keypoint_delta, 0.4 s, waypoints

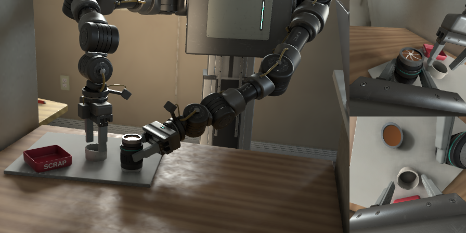R -196 498 1279, 0 100 0, 56 0 -83, 71. L -94 495 1212, -80 27 -53, -55 0 83, 57. Camera 1351, 1 31 95, 100 -4 0

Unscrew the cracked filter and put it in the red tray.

R520445487567501513433501485 L501500500504500492494500508
